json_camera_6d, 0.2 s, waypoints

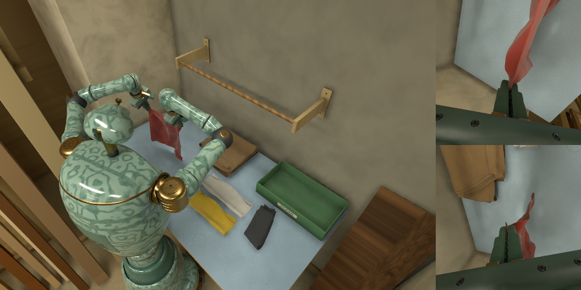R -188 -103 1297, 12 45 88, -52 78 -33, 2. L -378 -199 1402, 15 45 88, -54 78 -31, 3. Base. Camera 1158, -2 -71 -70
{"right": {"position": [-0.188, -0.103, 1.297], "rotation": [0.844, 0.423, -0.329, -0.523, 0.784, -0.335], "gripper": 0.002}, "left": {"position": [-0.378, -0.199, 1.402], "rotation": [0.829, 0.430, -0.357, -0.539, 0.784, -0.307], "gripper": 0.003}, "base": [0.000, 0.000, 0.000]}

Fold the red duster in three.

{"right": {"position": [-0.173, -0.110, 1.280], "rotation": [0.873, 0.348, -0.342, -0.464, 0.809, -0.360], "gripper": 0.002}, "left": {"position": [-0.385, -0.190, 1.369], "rotation": [0.875, 0.342, -0.343, -0.459, 0.813, -0.358], "gripper": 0.003}, "base": [0.000, 0.000, 0.000]}
